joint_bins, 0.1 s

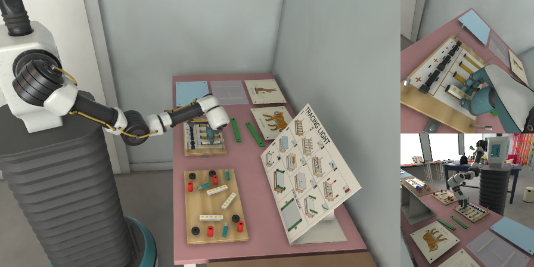R joints 39 -4 59 32 -81 -69, 579 -89 33, 3 1 -100, 34 94 3, 10, tips 14 32 124, 23 58 125, 6 57 125, -10 43 56, -22 42 51. Torso joints 448. Base. Camera 105 -1029 906, 32 71 -62, 91 -41 1

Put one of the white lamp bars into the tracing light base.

128 128 128 129 128 128 1 128 128 128 128 128 128 128 128 128 128 128 128 128 128 128 128 128 128 128
